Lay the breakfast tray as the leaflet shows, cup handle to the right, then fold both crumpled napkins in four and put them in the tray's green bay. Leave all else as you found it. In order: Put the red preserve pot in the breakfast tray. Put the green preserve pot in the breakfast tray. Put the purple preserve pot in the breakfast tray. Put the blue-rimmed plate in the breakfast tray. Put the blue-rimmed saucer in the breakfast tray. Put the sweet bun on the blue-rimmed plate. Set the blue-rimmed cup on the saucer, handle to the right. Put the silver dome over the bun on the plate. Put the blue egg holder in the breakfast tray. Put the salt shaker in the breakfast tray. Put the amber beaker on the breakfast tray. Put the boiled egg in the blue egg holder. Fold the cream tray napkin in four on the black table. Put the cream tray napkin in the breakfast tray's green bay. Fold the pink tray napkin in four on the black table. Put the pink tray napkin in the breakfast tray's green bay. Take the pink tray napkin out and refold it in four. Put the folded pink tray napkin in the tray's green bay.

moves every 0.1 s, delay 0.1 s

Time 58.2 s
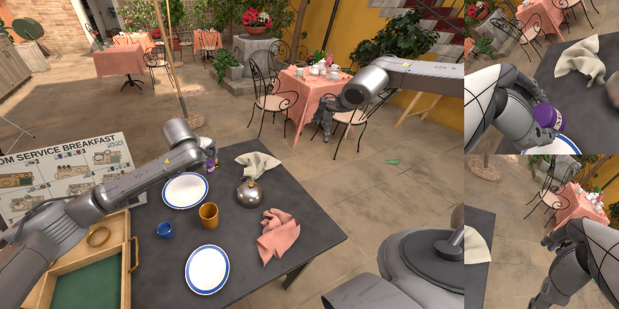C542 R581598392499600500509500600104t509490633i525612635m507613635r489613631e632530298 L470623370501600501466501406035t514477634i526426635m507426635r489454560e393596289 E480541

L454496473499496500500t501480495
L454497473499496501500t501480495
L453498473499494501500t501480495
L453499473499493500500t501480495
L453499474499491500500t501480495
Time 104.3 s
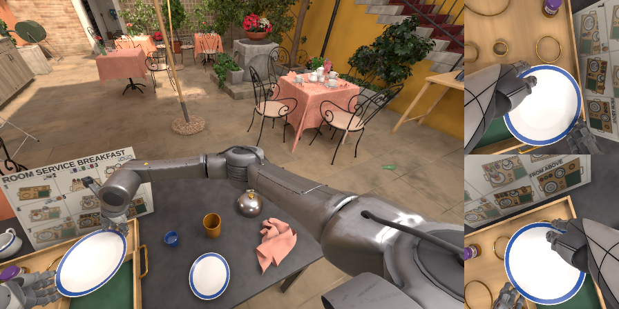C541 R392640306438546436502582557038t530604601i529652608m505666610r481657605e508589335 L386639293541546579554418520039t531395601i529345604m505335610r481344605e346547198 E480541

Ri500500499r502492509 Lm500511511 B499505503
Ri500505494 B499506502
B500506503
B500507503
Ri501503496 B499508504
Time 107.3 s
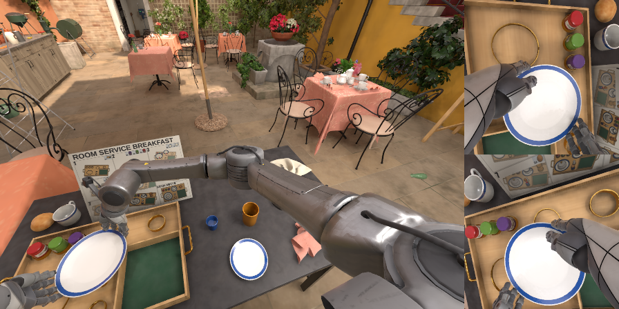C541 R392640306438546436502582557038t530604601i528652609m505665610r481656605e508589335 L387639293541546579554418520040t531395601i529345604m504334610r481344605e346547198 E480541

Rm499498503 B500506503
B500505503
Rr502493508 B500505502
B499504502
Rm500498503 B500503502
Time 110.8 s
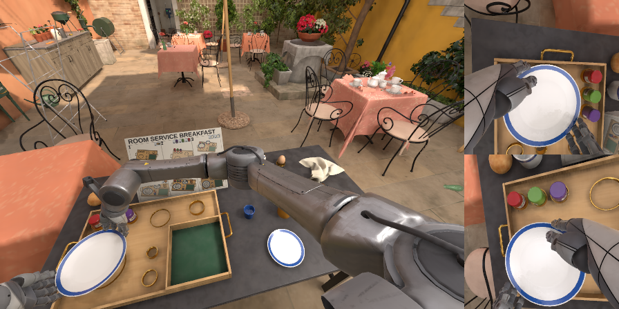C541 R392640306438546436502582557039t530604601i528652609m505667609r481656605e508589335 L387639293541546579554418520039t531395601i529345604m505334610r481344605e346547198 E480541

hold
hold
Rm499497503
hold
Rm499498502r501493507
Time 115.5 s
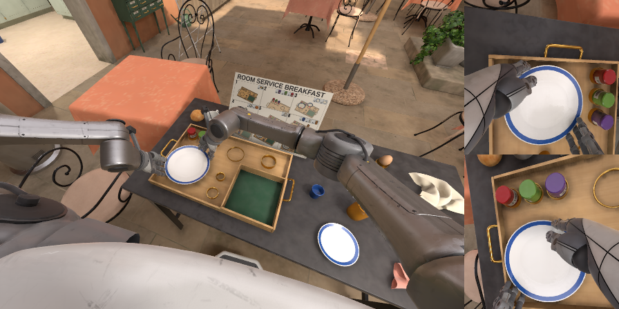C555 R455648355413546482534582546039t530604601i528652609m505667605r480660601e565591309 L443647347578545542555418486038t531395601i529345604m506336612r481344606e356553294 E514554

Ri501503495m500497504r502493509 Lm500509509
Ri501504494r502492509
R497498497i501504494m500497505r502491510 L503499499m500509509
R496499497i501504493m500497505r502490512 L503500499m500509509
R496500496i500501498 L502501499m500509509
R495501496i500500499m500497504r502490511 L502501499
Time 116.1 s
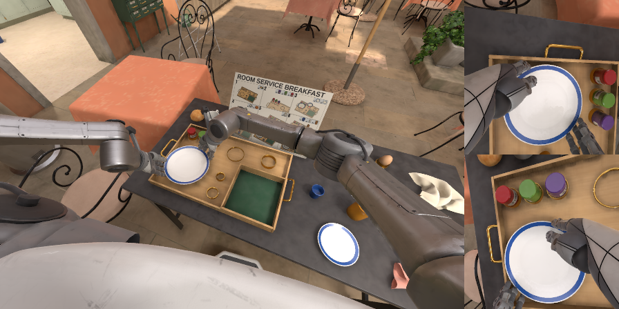C555 R454648355413546482534582546039t530604601i529653607m505667608r480659603e565592309 L443647347578545542555418486039t531395601i529345604m505335610r481344606e356553294 E514554

R496501496m500498502r502491510 L503501499m500509509
R496500497i499500500m500498503 L504501499
R497500497i500504495r502491510 Lr501500500
Rr503491510 L504500500
R497500496m500497504r503490510 L504501500
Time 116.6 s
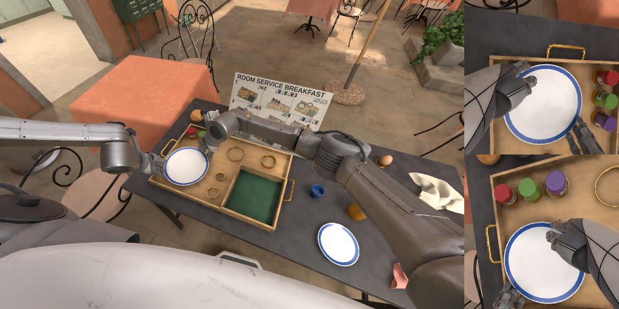C555 R454649355413546482534582546038t530604601i528651610m505666609r480657605e564592309 L443649347578545542555418486040t531395601i529345604m505334609r481343605e356554294 E514554

R496500496i501504495r503489510
R496500497 L504501500
R496499497m499497503r502491509
Lm500509510
Rr502491509 L504500499m500509510
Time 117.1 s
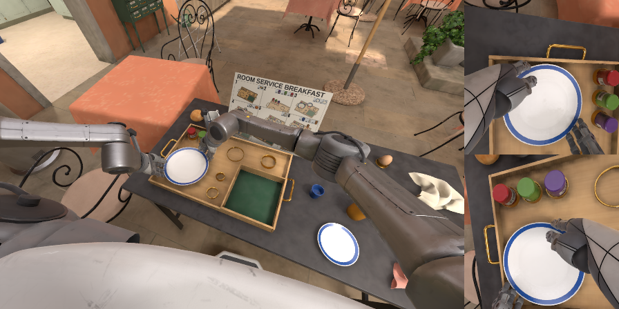C555 R454650355413546482534582546038t530604601i529652608m505665611r481655606e564593309 L442650347578546542556418486039t531395601i529345604m505335610r481343605e356555294 E514554

Rm499498502r502492508
hold
Ri500503496
Ri500503495 Lm499509509
Ri500504494m499499502
Ri500504494r501493508 L505499500
R497498496i500501498
R498498496i500500499m499499501 L506499500m499508508
R499499497m499499501r502492508 L506499499
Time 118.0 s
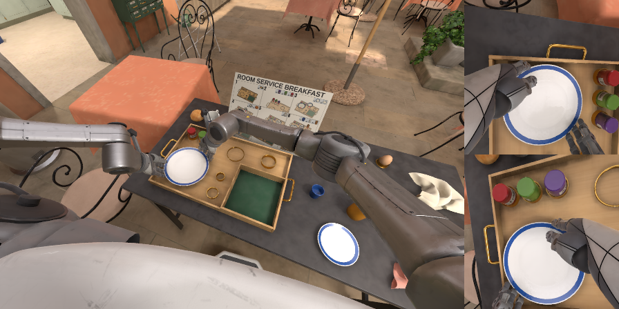C555 R455650355413546482534582546038t530604601i528651610m505666610r481657605e564593309 L443650347578546542556418486040t531395601i529345604m504334610r481343605e357555294 E514554

Ri501504495 L506499499
Rm500499501
R497500497m500499501 L505500500r499501501
Ri500503496 Lm501509510
Ri500499500m499498502
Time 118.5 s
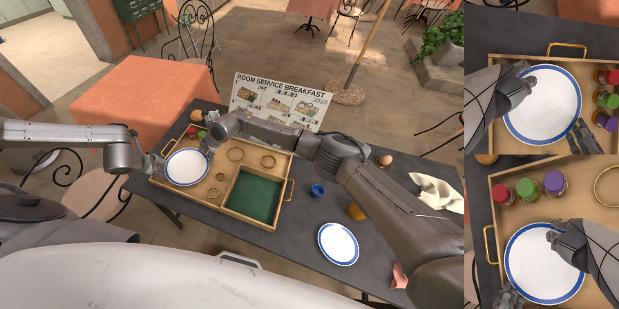C555 R455651355413547482534582546038t530604601i529652608m505666610r481656605e564593309 L443650347578546542555418486040t531395601i529345604m504334609r481343605e357556295 E514554

Lm502510510
hold
Ri500505494m499499501
L504499500
Lr501500500
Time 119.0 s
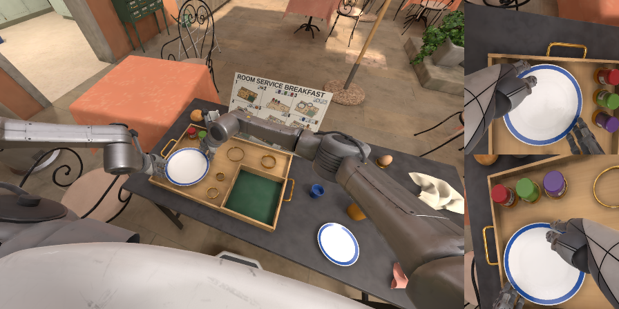C555 R455651355413547483535582546037t530604601i528651610m505665610r481656605e564592309 L443650347578546542555418486039t531395601i529345604m504334610r480344605e357556295 E514554

hold
R498499497 L503499499
R499499498 L502499499
R500499498 L501498499
R501499499r502494507 L500498498m501509510
R502499499m499500500 L500498498
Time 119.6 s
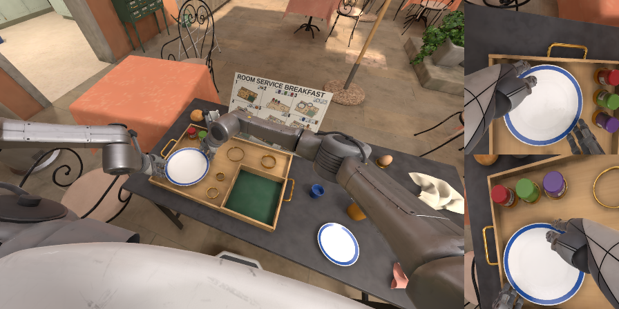C555 R456651355413546482534582546037t530604601i528652609m505664612r481655607e565593309 L442650347579545542555418486038t531395601i529345604m505336613r481344605e356555294 E514554

R502498499m499501499 L499499497m501507507
R502498499r502495505 L499498498m501507507
R503498500m499502497 L499498498
R503498500m499503497 L499498497m501505505
R504498500r501497503 L499498497
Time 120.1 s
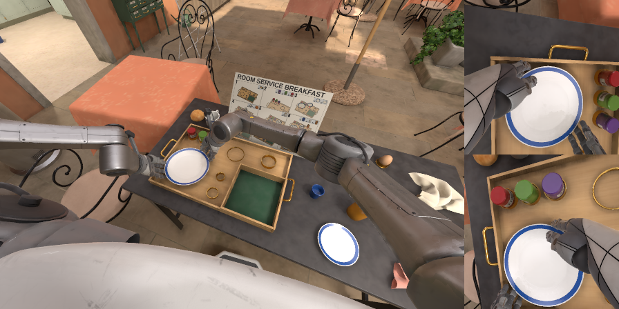C555 R457650356412545482533583546037t530604601i528652609m504664612r482653609e566593308 L441650346579544542554417485037t531395601i529345604m505340616r481344605e356554293 E514554

L499498498m501501501
Rm499502497r501498502 L500499498m501499499
Rm499503497r500499501 Lm501498498
Lm501499498
Rr500500499 Lm500499498
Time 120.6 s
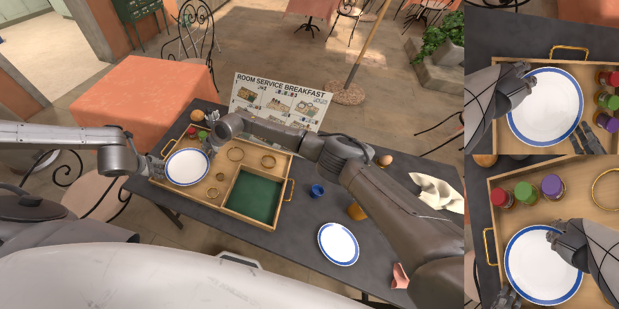C555 R457650356412544482532583546038t530604601i528652609m504666610r482653609e567594308 L441650346579544542554417485037t531395601i529345604m506338614r481344605e355554292 E514554

Rm500501498r500501499 Lm499497497
Rm500500499r500502498 Lm499496496
Rm500501498r500501499
Rm500502497r500502498
R502499499
Rm500502498
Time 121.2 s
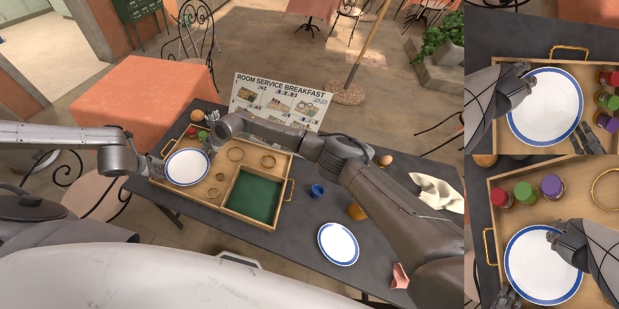C555 R457650356412544482532583546038t530604601i528652609m505666609r481656606e567593308 L441650346579544542554417485039t531395601i529345604m505335610r481344605e356554292 E514554

Rm499501499
hold
hold
R501493498m499500500 L501493498
R502485499 L500485498
R503474499m500499501 L500474498
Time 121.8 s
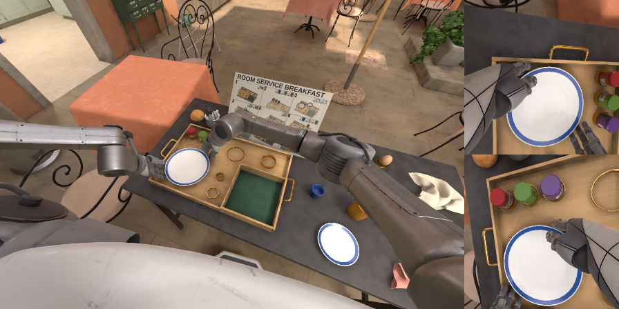C555 R458649356412544482532583545039t530604601i528652609m504667609r481656606e568592309 L441649345579544542554417485039t531395601i529345604m505335610r481344605e355552292 E514554

R506468499 L502467498
R519468496500501500500m501499501 L518468497500503500500
R535474493500503500500 L535475497500506500500e507501515
R547484491500504500500 L548485499500508500500e512519527
R552492490500504501500 L554492499500509500500e517528532
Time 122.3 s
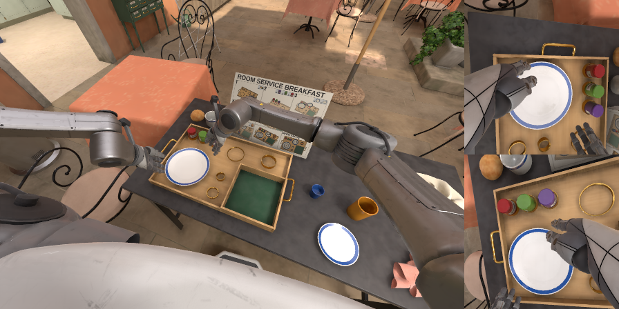C555 R470635355412545486535583544038t530604601i528652609m505666610r481656606e582585310 L452635345582544537553417482039t531395601i529345604m505334610r481344605e357548296 E514554

R553496489500504501500 L555496498500509499500
R553497488500505500500 L554496498500509499500
R553497487499505500500 L554496498500508500500
R553497487499504500500e544501474 L555496497500508500500
R553497486500504500500 L555497495500509500500
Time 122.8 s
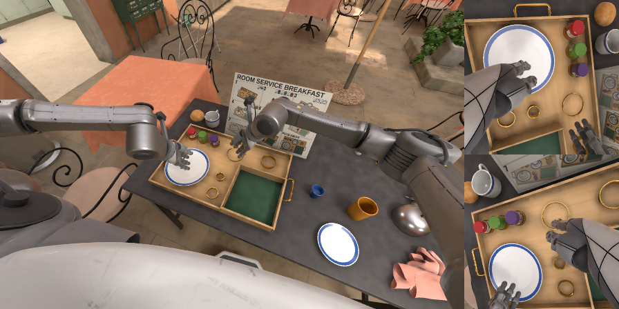C555 R494633350411544493538583541038t530604601i528652609m505666610r481656606e606583299 L477633344586544525550417475039t531395601i529345604m505334610r481344605e370565314 E514554

R552498484500505500500 L554497493500509500500e539525534
R551498481500505501500 L554497490501509500500e542522533
R550498478500505501500 L553498488501509500500
R549499476499505500500 L552498485500509500500
R548499474499506500500 L551498482500509500500
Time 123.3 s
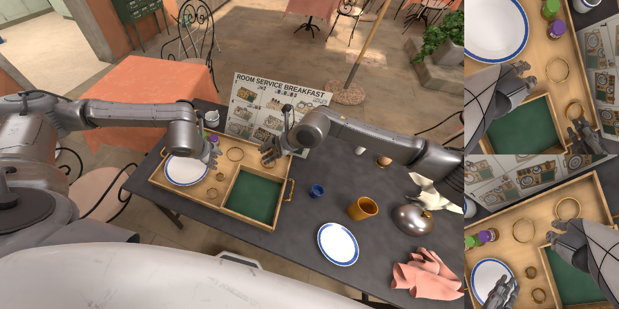C555 R519632341410544502542583538038t530604601i528652609m505666610r481656606e627580281 L504632339589544511545417467039t531395601i529345604m505334610r481344605e391577329 E514554

R546499472500508500500 L550499479500509500500
R545500469500509500500 L549500477500509500500e549515519
R543500468500508500500 L547500474500509500500e549513516
R542501466499508500500 L546499472500509500500e550513513
R539501464500508501500 L544501470500508500500e550514509
